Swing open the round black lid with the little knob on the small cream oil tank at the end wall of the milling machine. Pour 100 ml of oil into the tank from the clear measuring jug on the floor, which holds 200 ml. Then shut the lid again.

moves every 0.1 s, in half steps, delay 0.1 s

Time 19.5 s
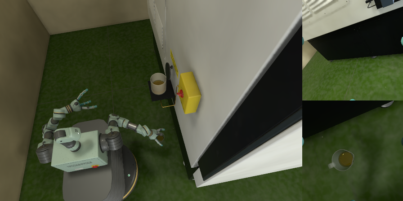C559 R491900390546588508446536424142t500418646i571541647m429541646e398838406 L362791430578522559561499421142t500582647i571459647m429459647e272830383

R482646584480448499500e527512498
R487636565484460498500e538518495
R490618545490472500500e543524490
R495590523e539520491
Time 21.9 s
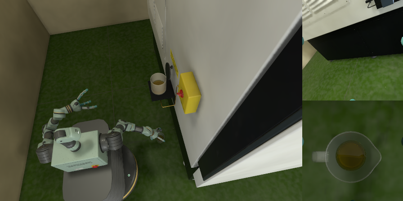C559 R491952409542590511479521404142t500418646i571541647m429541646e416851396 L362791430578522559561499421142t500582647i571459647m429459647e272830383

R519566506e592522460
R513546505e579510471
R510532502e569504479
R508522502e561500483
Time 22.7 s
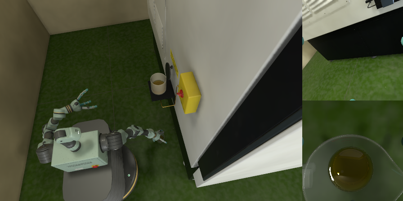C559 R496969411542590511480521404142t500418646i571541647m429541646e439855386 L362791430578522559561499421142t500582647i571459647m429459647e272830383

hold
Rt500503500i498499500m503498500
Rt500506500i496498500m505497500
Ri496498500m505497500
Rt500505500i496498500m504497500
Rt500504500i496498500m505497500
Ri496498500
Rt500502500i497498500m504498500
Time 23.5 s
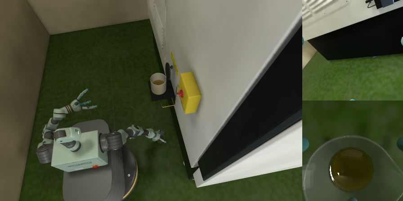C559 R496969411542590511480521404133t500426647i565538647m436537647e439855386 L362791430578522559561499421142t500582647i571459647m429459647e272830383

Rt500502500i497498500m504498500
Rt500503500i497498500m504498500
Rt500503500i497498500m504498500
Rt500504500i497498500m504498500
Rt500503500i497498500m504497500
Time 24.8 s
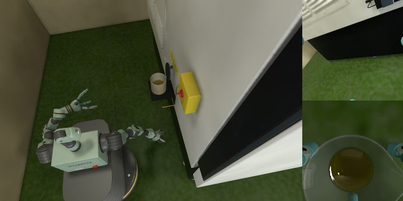C559 R495969411542590511480521404107t500439647i553530647m446531646e439855386 L362791430578522559561499421142t500582647i571459647m429459647e272830383

Rt500503500
Ri496498500
Rt500503500i496498500
Ri496498500
Rt500503500i496498500
Rt500498500i496498500
Rt500497500i496497500
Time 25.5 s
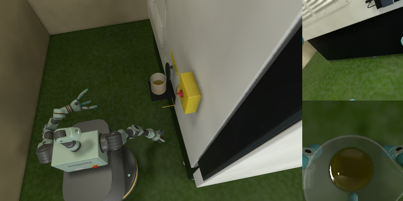C559 R495969411542590511480521404098t500444647i545526647m446531646e439855386 L362791430578522559561499421142t500582647i571459647m429459647e272830383

Ri496497500
Ri496497500
Ri496498500
Rt500504500m505497500
Rt500516499i483491496m519489500
Rt500526497i472484491m532482496
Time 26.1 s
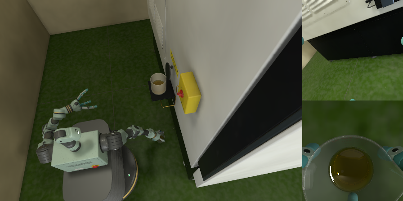C559 R496969411542590511480521404096t500442647i541524647m446531646e439855386 L362791430578522559561499421142t500582647i571459647m429459647e272830383

Rt500527496i467481488m537479494
Rt500522497i467481488m537478493
Rt500519497
Ri466481487m537478493
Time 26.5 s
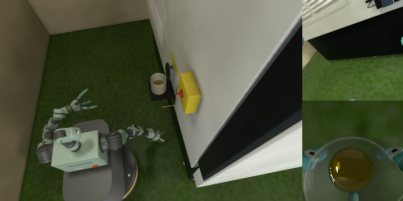C559 R495969411542590511480521404087t500451646i539523646m449531646e439855386 L362791430578522559561499421142t500582647i571459647m429459647e272830383

R499490496
R499480498e469496517
R499462498e438494527
R501440502
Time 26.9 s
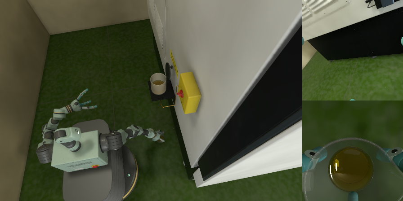C559 R495968410542590511480521404086t500451646i538524646m449530647e437855387 L362791430578522559561499421142t500582647i571459647m429459647e272830383

R501424502i468481488m536481493
R501416506
R500428502
R500446502
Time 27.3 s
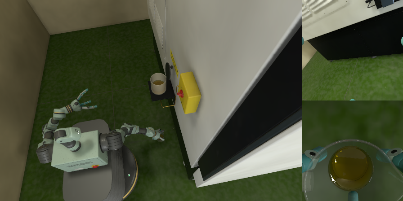C559 R495958411542590511480521404085t500451646i538524646m450530647e424854392 L362791430578522559561499421142t500582647i571459647m429459647e272830383

R500468500
Rm537482493
R500492500
hold
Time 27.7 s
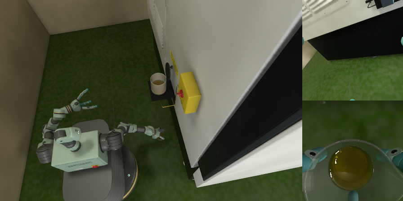C559 R495951411542590511480521404085t500451646i538524646m450530647e418852394 L362791430578522559561499421142t500582647i571459647m429459647e272830383

R500494498
hold
hold
R500484500500500502500
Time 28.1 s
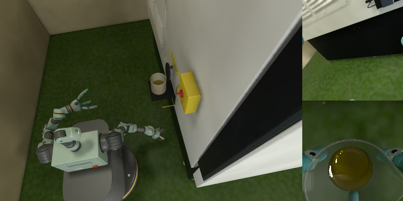C559 R495951411542590511480521404085t500451646i538524646m450530647e418852394 L362791430578522559561499421142t500582647i571459647m429459647e272830383

R500468498497500505500e497482524
R504436493496502509500e489470539
R506408481493506513500i467482488m537483493e482458551
R513380462493514511500e477454554
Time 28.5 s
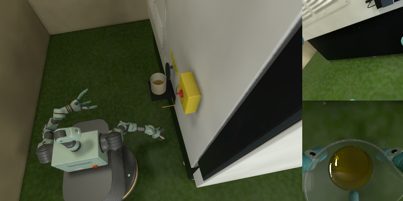C559 R495947411540591510480519404085t500451646i538524646m450530647e417850397 L362791430578522559561499421142t500582647i571459647m429459647e272830383

R517362446496520509500e479450555
R518352432497526505500e483446554
R519346428500528502500e494444554
R518344430500528500500e505438557
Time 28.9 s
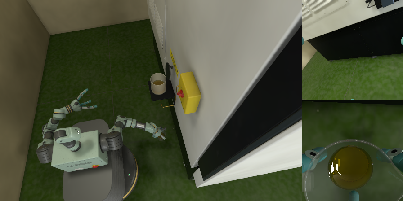C559 R498926403535593504469515406085t500451645i538524646m451531647e413842405 L362791430578522559561499421142t500582647i571459647m429459647e272830383

R518342432500526500500e517432559
R515342438500526500500e529422562
R511340443498526500500e536410564
R507338450500526500500e545398564
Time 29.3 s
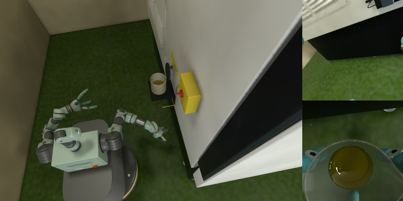C559 R501900392536593499455516412085t500451645i538524646m451531647e415832415 L362791430578522559561499421142t500582647i571459647m429459647e272830384

R506334456500524500500e551384563
R503334462500522500500t500519498i466483488m537484493e552368559
R502332466500522502500
R498332473500520502500
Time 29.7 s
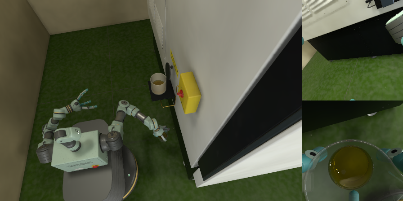C559 R502873384535593494443516419085t500452646i538524646m451531647e423813426 L362791430578522559561499421142t500582647i571459647m429459647e272830384

R495330478500518500500i468483489
R493330488500518500500e509340523
R489328493500516500500e493336511
R487330501502514500500i466483488m536482492e477340503
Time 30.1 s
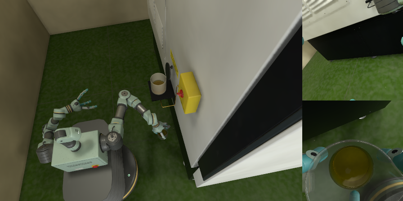C559 R501845380534594490435516426085t500452646i539525647m451532647e429787432 L362791430578522559561499421142t500582647i571459647m429459647e272830383

R486330509502512499500e461348489
R484332517502512499500e447364481
R482332525502510499500e436376475
R480334532502508499500e431392470
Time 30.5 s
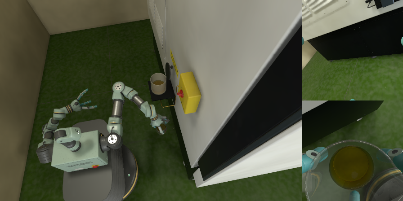C559 R499817382533594489429517432085t500452646i538525647m451532647e425760431 L362791430578522559561499421142t500582647i571459647m429459647e272830384

R478336540e430404465
R476340550505502497500e431414461
R475342556505502497500
R472348565507500497500
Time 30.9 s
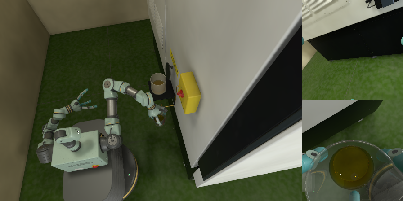C559 R496790388534594489427519434085t500452646i538525647m451532647e414742425 L362791430578522559561499421142t500582647i571459647m429459647e272830384

R473352574509498498500
R472360584511494496500
R472364592514490495500
R472374604514488495500
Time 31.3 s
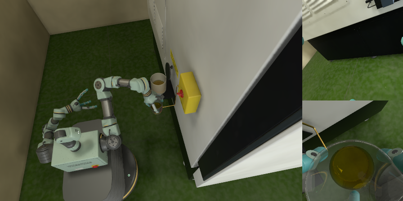C559 R491765401535593493428523435085t500452646i538525647m451532647e405730418 L362791430578522559561499421142t500582647i571459647m429459647e272830383

R473384615515484495500
R477402626519480496500
R481418635524476495500
R485440644528472496500
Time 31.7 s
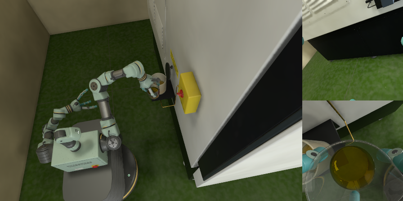C559 R487745420538592504434530431085t500452646i538525647m451532647e403723412 L362791430578522559561499421142t500582647i571459647m429459647e272830383

R491460652532470495500
R499490656535466498500
R507514656537464498500t500517498i466484488m536483492
R515540649541462499500
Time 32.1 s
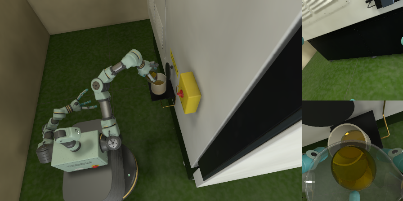C559 R485737447538589525447543427085t500452646i538525647m451532647e407722413 L362791430578522559561499421142t500582647i571459647m429459647e272830383

R521556640543462502500
R523562614541466501500
R524556584538474503500
R520540539538484503500
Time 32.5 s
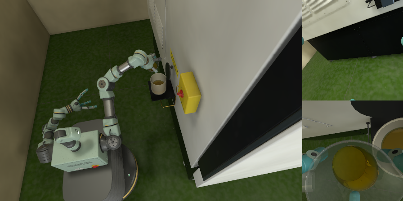C559 R487745472529581552462559429085t500453646i538525647m451532647e413730419 L362791430578522559561499421142t500582647i571459647m429459647e272830383

R515524499538492505500
R509512478532498505500
R504504472524500503500
R502500482516500502500
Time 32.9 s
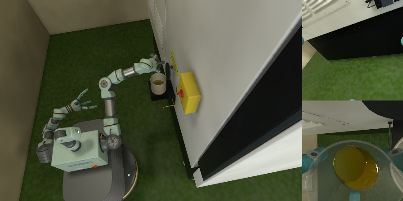C559 R490751476522569569465572440085t500453646i538525647m451532647e412734421 L362791430578522559561499421142t500582647i571459647m429459647e272830384

R500498490
hold
Rt501516498i466485489
hold
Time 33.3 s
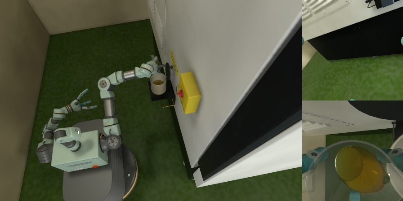C559 R490752475522564574465576445085t500453646i538525646m452533647e411734421 L362791430578522559561499421142t500582647i571459647m429459647e272830383

hold
hold
Ri465484488
R497494495
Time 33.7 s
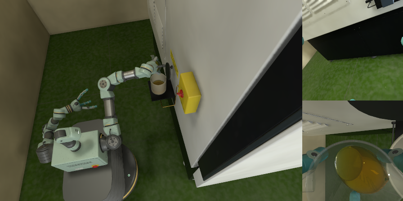C559 R490752475522564574465575445085t500453646i538526647m452533647e411734421 L362791430578522559561499421142t500582647i571459647m429459647e272830383

hold
hold
hold
hold
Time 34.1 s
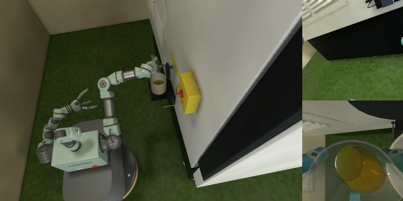C559 R490752474522564573465575445085t500453646i538526647m452533647e411734421 L362791430578522559561499421142t500582647i571459647m429459647e272830383

hold
hold
hold
hold
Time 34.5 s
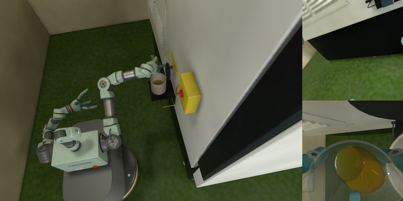C559 R490752474522564573465575445085t500453646i538526647m452533647e411734421 L362791430578522559561499421142t500582647i571459647m429459647e272830383

hold
R501492496508500502500
R501488494514500503500
R502486492519500505500
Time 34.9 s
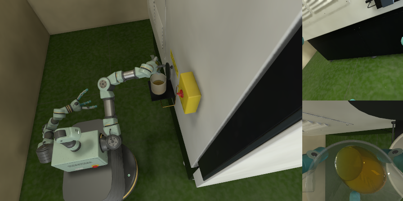C559 R490752475522564574465576445085t500453646i538526647m452533647e411734421 L362791430578522559561499421142t500582647i571459647m429459647e272830383

R500488492519500505500
R499490494518500502500t501515498i465485488m535482492
R499490494518500502500
R499490494516500504500
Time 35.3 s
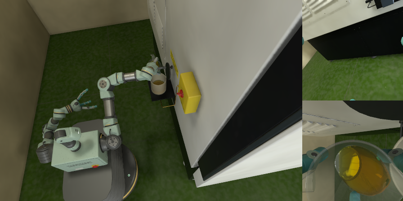C559 R490750474520556580463580453085t500453646i538526647m451533647e411733421 L362791430578522559561499421142t500582647i571459647m429459647e272830383

R499492494514500503500
R499492494512500503500
R499492494510500502500
R499492494510500502500
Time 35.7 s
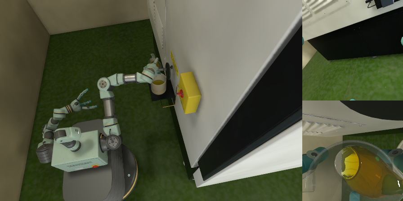C559 R491749474520550585462583460085t500453646i538526647m451533647e411733421 L362791430578522559561499421142t500582647i571459647m429459647e272830383

R499490494510500502500
R499492494510500502500
R499490496508500502500
R499492496508500502500
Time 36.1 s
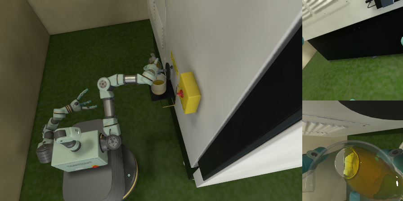C559 R491749473519545587461585465085t500453646i538526647m451533647e411733420 L362791430578522559561499421142t500582647i571459647m429459647e272830383

R499492496508500502500
R499492494508500502500
R499492494508500500500
R499492494508500500500
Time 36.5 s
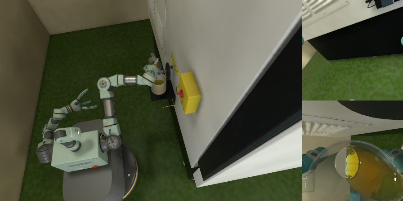C559 R491748473519542589460586468085t500453646i538526647m451533647e411733420 L362791430578522559561499421142t500582647i571459647m429459647e272830383

Rt501514498i464484487m535483492
R497494495506500501500
R499494496506500501500
R499494496506500501500
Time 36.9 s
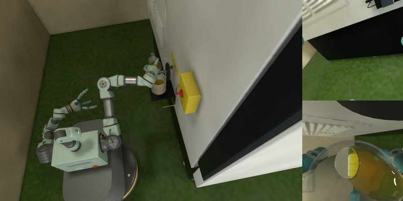C559 R491747473519539590460587471085t500453646i538526647m451533646e411733420 L362791430578522559561499421142t500582647i571459647m429459647e272830383

R499492496506500501500
R499494496506500501500
R499494496
R499494496504500501500
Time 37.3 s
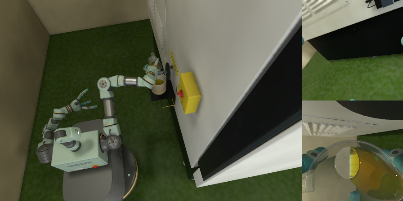C559 R491747472518536592459587474085t500453646i538526647m451533646e411733420 L362791430578522559561499421142t500582647i571459647m429459647e272830383

R499494496504500501500
R499494496504500501500
R499494496504500501500
R499494496504500501500
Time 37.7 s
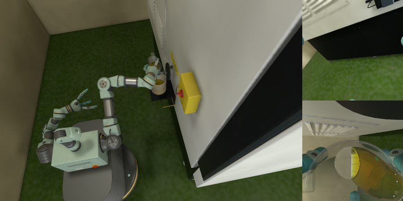C559 R491747472518534592459588476085t500453646i538526647m451533646e411733420 L362791430578522559561499421142t500582647i571459647m429459647e272830383

R499494496504500501500
R499496498500500500500
R499498498494500499500
R498500501486500497500
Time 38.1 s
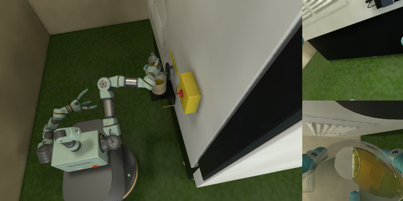C559 R491747472518533593458588477085t500453646i538526647m451533646e411733420 L362791430578522559561499421142t500582647i571459647m429459647e272830383

R497502503481500495500
R497506505475500494500
R498508508473500494500
R496506507471500493500
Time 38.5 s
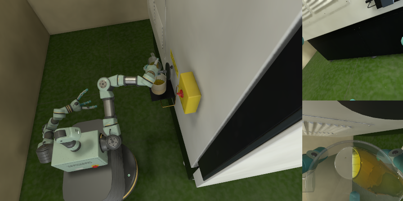C559 R491748473519542589460586468085t500453646i538526647m451533646e410733421 L362791430578522559561499421142t500582647i571459647m429459647e272830383

R497506505470500495500t501514499i464485488
R497504503470500495500
R499502504474500496500
R500500502481500495500
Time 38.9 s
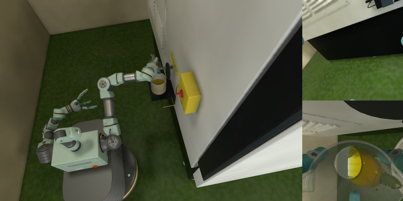C559 R490750474520556580463580453085t500453646i538526647m451533646e411734421 L362791430578522559561499421142t500582647i571459647m429459647e272830383

R498500500488500497500
hold
R499496498498500500500
hold
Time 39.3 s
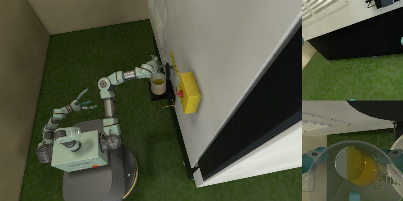C559 R490751474522563574464576446085t500453646i538526647m451533646e411734421 L362791430578522559561499421142t500582647i571459647m429459647e272830383

hold
hold
hold
hold
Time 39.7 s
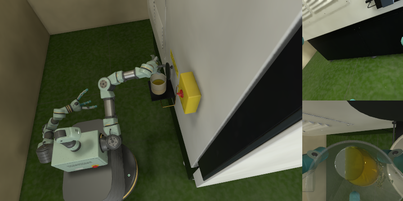C559 R490751475522564574464576445085t500453646i538526647m451533646e412734421 L362791430578522559561499421142t500582647i571459647m429459647e272830383

hold
hold
R497494503496500499500
R496490507488500497500t501514498i465483487m535484493
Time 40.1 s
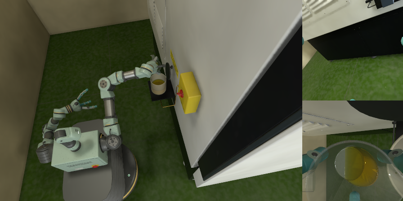C559 R490751475522564574464576445085t500453646i538526647m451533646e412734421 L362791430578522559561499421142t500582647i571459647m429459647e272830383

R496482507477504495500
R501472494468510495500
R512452449466524496500
R526436399470536497500
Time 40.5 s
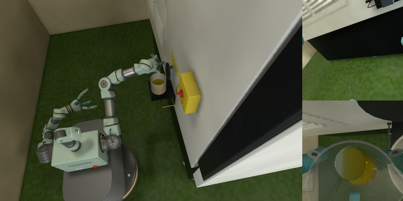C559 R490750476524571566465570438085t500453646i538526647m451533646e413734421 L362791430578522559561499421142t500582647i571459647m429459647e272830383

R532428353476548498500
R530432335480552499500t501513498i465484488
R522446324481556502500
R511462322481556504500
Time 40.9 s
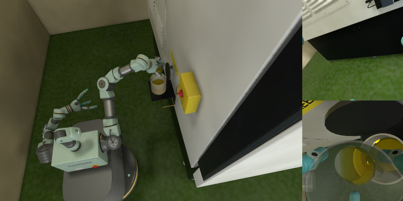C559 R495740455539580546450560437085t500453646i538526647m451533646e413726417 L362791430578522559561499421142t500582647i571459647m429459647e272830383

R499484319480556506500
R487506318480556508500
R475536326479554510500
R465562334481552510500t501513498i464483487
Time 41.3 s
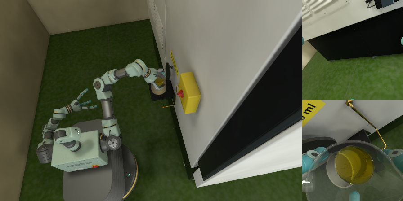C559 R497736424548585522430552451085t500453646i538526647m451533646e409722413 L362791430578522559561499421142t500582647i571459647m429459647e272830383

R459592349481546512500t501513498
R456612364483540512500t501513498
R455632383483532512500t501513498
R458646398485528513500t501513498
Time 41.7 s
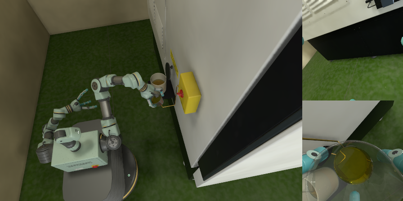C559 R491750397545589500416543468085t500453646i538526647m451532646e404727416 L362791430578522559561499421142t500582647i571459647m429459647e272830383

R462660417487520513500t501514498
R470670434487516513500t501514499
R484676455489510512500
R498678473489506510500
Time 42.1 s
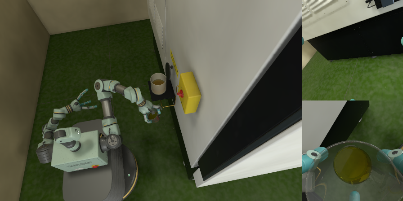C559 R484777382538592487409534477085t500453646i537526647m451532646e404741423 L362791430578522559561499421142t500582647i571459647m429459647e272830383

R512678493492500508500
R523678505492494508500
R524678512494490507500
R521680509494488507500
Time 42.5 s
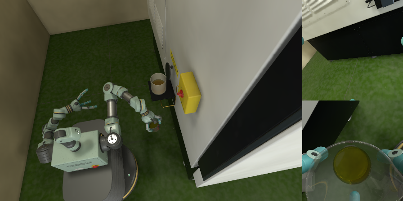C559 R485808379533593481407528476085t500453647i537526647m451532646e411765431 L362791430578522559561499421142t500582647i571459647m429459647e272830383

R510680500495484505500
R501680494495482505500
R493680488497476505500
R491680488497472505500
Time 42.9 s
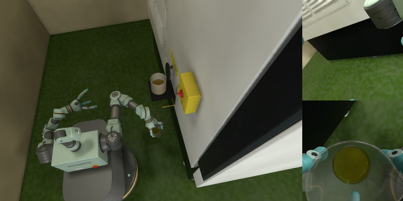C559 R488839380531593480408523467085t500453647i537526647m451532646e413797430 L362791430578522559561499421142t500582647i571459647m429459647e272830384

R499680498497468503500
R509678514497464503500
R519678533497462503500e459638392
R526674545497458503500e477592421
